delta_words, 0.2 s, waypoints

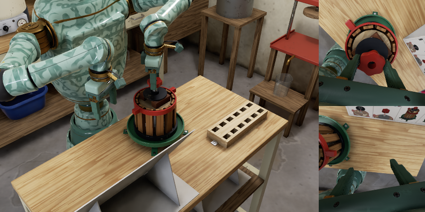R -179 668 848, 0 100 0, -46 0 -89, 80. L -21 670 1004, 0 100 0, -13 0 -99, 53. Base. Camera 921, 0 61 79, 100 1 0

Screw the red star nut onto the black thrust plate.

R right 0 L down 10 away 1 cw 1 close 10 B500500500
